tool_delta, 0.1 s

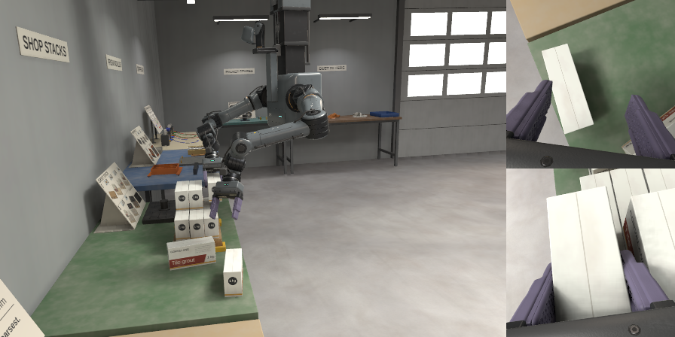R -195 452 1708, 8 78 -62, -99 0 -13, 62. L -121 459 1298, -20 78 -59, -90 10 43, 80. Base. Camera 688, -1 22 98, 100 4 0

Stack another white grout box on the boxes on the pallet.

R501501498500500500487 L510481521507500484500 B500500500
